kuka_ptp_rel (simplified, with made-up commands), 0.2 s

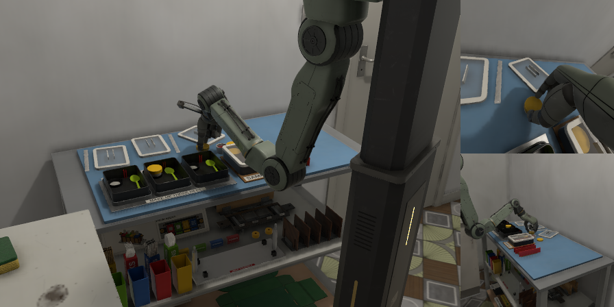R joints 9 10 108 -24 -86 56, 615 -156 874, 21 8 -97, 40 -92 1, 20, tips 20 29 148, 20 84 150, 8 52 90, -13 48 80. Torso joints 644. Base. Camera -414 986 1599, 55 -70 -45, -78 -62 1

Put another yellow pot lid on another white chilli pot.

PTP_REL {A1 0.01, A2 0.32, A3 1.32, A4 0.05, A5 -1.39, A6 -0.65}
GRIP(4.5)
SET_thumb({thumb_x 0.6, thumb_y 4.3, thumb_z -0.9})
SET_index({index_x 1.3, index_y -6.6, index_z -1.2})
SET_middle({middle_x 0.9, middle_y 0.0, middle_z -3.4})
SET_ring({ring_x 0.0, ring_y 0.0, ring_z -3.1})
